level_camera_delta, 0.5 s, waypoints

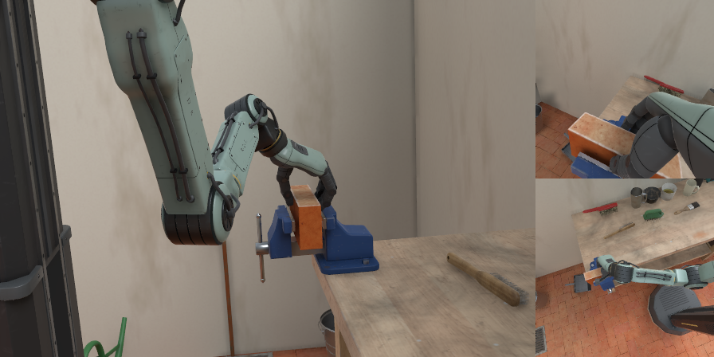R 60 367 1455, -3 93 37, 99 -1 10, 42, tips 19 25 149, 26 86 150, 4 86 150, -16 86 146. Camera 524, -1 21 98, 100 6 0

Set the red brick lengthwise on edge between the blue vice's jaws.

R500504498501500500485t503531491i500483496m501490497r501496499
